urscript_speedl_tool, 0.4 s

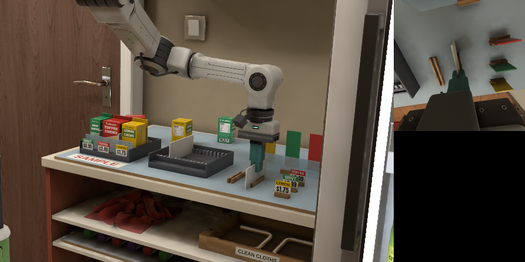R 168 381 1303, 0 100 0, 87 0 -49, 2. Base. Camera 436, 1 22 98, 100 -4 0

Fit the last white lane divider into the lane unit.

speedl(in_tool([0.000, -0.003, -0.051, 0.00, 0.00, 0.00]), a=5)
rq_move(255)
set_base([0.000, 0.000, 0.000])
